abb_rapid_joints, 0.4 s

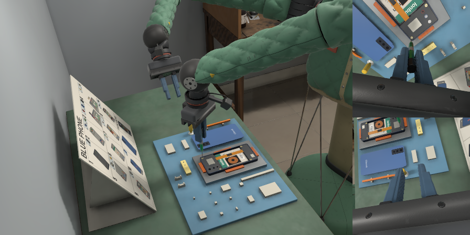R joints 108 59 -104 111 -59 48 -34, 765 -188 158, 19 68 -71, 96 -26 0, 24. L joints 128 16 -132 95 128 -63 166, 798 8 122, 0 0 -100, 93 36 0, 12. Torso joints 540. Camera 1265 716 829, -39 -70 -60, -83 55 -10
T_ROB_R: MoveAbsJ [107.6,59.0,-104.0,110.5,-58.5,47.8,-33.8], vmax, fine, tool0;
T_ROB_R: g_MoveTo 24.3;
T_ROB_L: MoveAbsJ [128.0,16.1,-132.5,94.7,128.1,-62.7,166.3], vmax, fine, tool0;
T_ROB_L: g_MoveTo 12.2;
Set_torso [539.6];

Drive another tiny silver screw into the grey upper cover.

T_ROB_L: MoveAbsJ [127.7,16.1,-132.6,94.8,127.9,-62.5,166.4], vmax, fine, tool0;
T_ROB_L: g_MoveTo 0.0;
